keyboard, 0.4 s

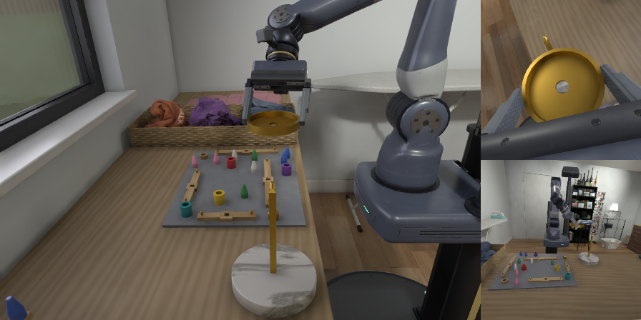R 56 218 633, -19 71 -68, -96 0 27, 104. Camera 524, -2 44 90, 100 5 0

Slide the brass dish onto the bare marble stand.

> d23 f12 s35 q13 x10
